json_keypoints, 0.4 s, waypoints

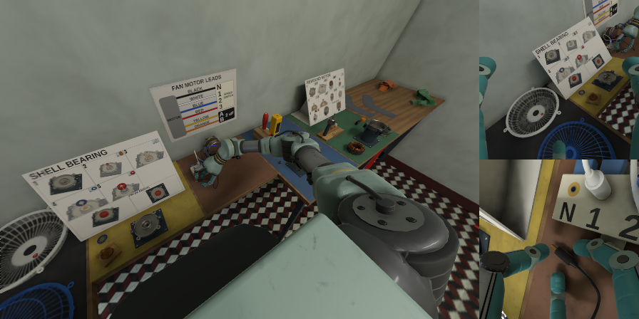R 586 -133 23, 22 63 -74, -24 -70 -67, 36, tips 0 -21 146, 24 13 148, -26 13 148. L 282 510 375, 80 -54 -25, -50 -84 21, 142, tips 0 82 147, 71 -41 147, -71 -41 147. Base. Head -33 48. Camera 88 -42 675, 57 -37 -74, -54 -84 0
{"right": {"points": [559.4, -209.5, 112.3, 592.7, -113.8, 42.2, 579.3, -153.0, 4.7], "thumb": [0.0, -21.2, 146.4], "index": [24.1, 13.3, 148.2], "middle": [-26.0, 13.1, 148.1]}, "left": {"points": [185.6, 575.3, 405.7, 241.0, 442.2, 392.1, 322.6, 578.2, 358.8], "thumb": [0.0, 82.0, 146.6], "index": [71.1, -41.1, 146.5], "middle": [-71.1, -41.1, 146.5]}, "base": [0.0, 0.0, 0.000], "head": [-0.572, 0.829]}

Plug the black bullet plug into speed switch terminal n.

{"right": {"points": [558.0, -207.2, 97.4, 591.0, -114.2, 24.7, 578.7, -148.8, -8.3], "thumb": [0.0, -21.3, 146.4], "index": [21.3, 14.2, 148.2], "middle": [-16.1, 14.1, 147.2]}, "left": {"points": [186.8, 575.7, 405.2, 242.2, 442.6, 391.6, 323.7, 578.7, 358.3]}, "base": [0.2, 0.7, 0.001], "head": [-0.570, 0.829]}
